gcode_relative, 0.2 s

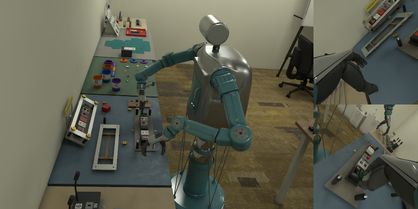R 422 -151 70, 0 1 -100, 2 100 1, 11, tips 15 28 125, 15 64 124, 6 43 74. L 380 359 122, 0 0 -100, -100 1 0, 73, tips 15 -3 124, 21 -91 126, 4 -91 125. Base. Camera 528 1459 1023, -11 -87 -49, -99 7 9

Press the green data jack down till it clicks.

T1 G91 G1 X3.3 Y3.1 Z16.0 A1.0 B-0.6 C-0.2 S12.0
T1 M100 (index) 0.4 1.5 0.6
